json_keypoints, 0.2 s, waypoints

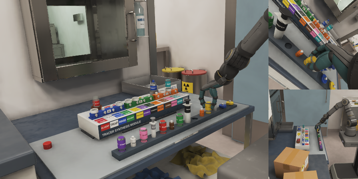R 455 -194 835, 0 0 -100, 100 -1 0, 19, tips 13 23 104, 20 54 105, 5 55 105. Base. Camera -69 567 1145, 77 -59 -25, -62 -78 -7
{"arm": {"points": [455.5, -194.1, 955.3, 435.6, -194.1, 835.4, 474.7, -194.3, 835.3], "thumb": [12.6, 22.8, 104.4], "index": [20.1, 54.2, 105.2], "middle": [5.4, 54.7, 104.9]}, "base": [0.0, 0.0, 0.000]}

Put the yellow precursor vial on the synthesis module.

{"arm": {"points": [469.2, -177.7, 981.0, 457.4, -177.8, 861.0, 480.2, -177.9, 860.9], "thumb": [14.4, 38.0, 99.4], "index": [19.0, 47.2, 102.8], "middle": [5.2, 47.8, 102.0]}, "base": [-0.1, 0.2, 0.000]}
